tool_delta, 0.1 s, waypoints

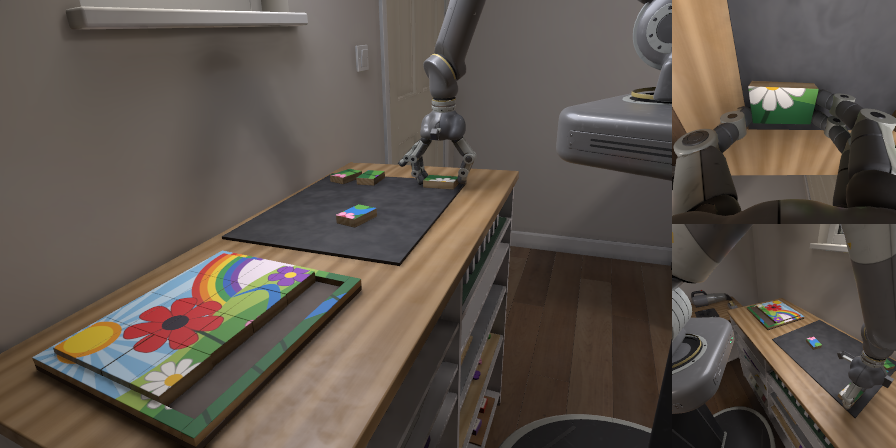R 261 350 1217, 0 100 9, -88 -4 47, 79, tips 0 -55 176, 30 48 178, 0 48 178, -30 125 157. Base. Camera 385, -3 36 93, 100 8 0

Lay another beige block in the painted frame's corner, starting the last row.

R500499497498501500483t500519498i500486498m500485498r500493506 B501500500
